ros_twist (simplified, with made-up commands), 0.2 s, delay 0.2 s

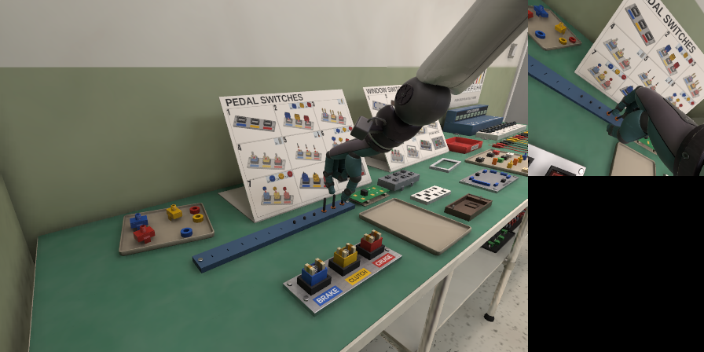R 425 -353 82, 7 -2 -100, 92 -38 7, 9, tips 15 30 124, 15 64 126, 6 43 74, -10 41 66, -21 39 60. Base. Camera 265 191 330, 50 -78 -36, -84 -54 0

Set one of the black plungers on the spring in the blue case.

twist: {linear: {x: 0.019, y: -0.015, z: -0.103}, angular: {x: -0.02, y: -0.01, z: 0.01}}
gripper: {position: 0.009}
thumb: {thumb_x: 0.000, thumb_y: 0.000, thumb_z: 0.000}
index: {index_x: 0.000, index_y: 0.000, index_z: 0.000}
middle: {middle_x: 0.000, middle_y: 0.000, middle_z: 0.000}
ring: {ring_x: 0.000, ring_y: 0.000, ring_z: 0.000}
little: {little_x: 0.000, little_y: 0.000, little_z: 0.000}
cmd_vel: {linear: {x: 0.000, y: 0.000}, angular: {z: 0.00}}
